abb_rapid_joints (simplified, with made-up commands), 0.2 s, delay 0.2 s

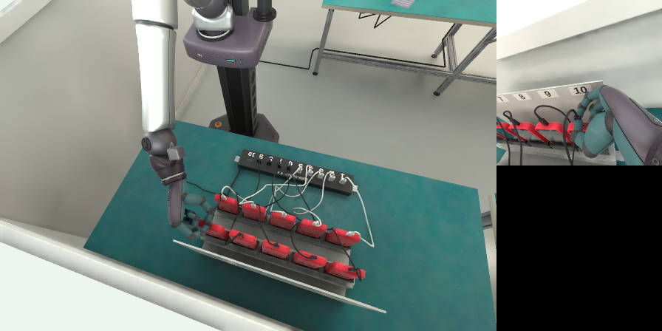R joints -9 53 -4 83 -65 -32 115, 719 220 200, 11 80 -59, 99 -16 -2, 0, tips 19 37 106, 21 53 108, 7 45 62, -10 43 55, -22 42 50. Torso joints 744. Base. Camera 796 372 754, -42 -18 -89, -28 96 -6
MoveAbsJ [-9.4,53.5,-3.7,82.8,-65.2,-31.6,115.0], v10, fine, tool0;
g_MoveTo 0.0;
Set_thumb [18.8,36.6,105.9];
Set_index [21.0,53.3,107.9];
Set_middle [6.7,45.2,62.1];
Set_ring [-9.8,43.2,55.4];
Set_little [-21.9,41.9,50.2];
Set_torso [743.9];
Set_base [0.0,0.0,0.0];

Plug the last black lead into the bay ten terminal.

MoveAbsJ [-10.1,52.5,-4.1,82.8,-67.3,-29.7,116.3], v20, fine, tool0;
g_MoveTo 0.2;
Set_thumb [19.8,44.4,102.0];
Set_index [20.8,45.2,102.5];
Set_middle [6.7,45.2,62.0];
Set_ring [-10.7,44.0,55.4];
Set_little [-21.4,41.9,50.7];
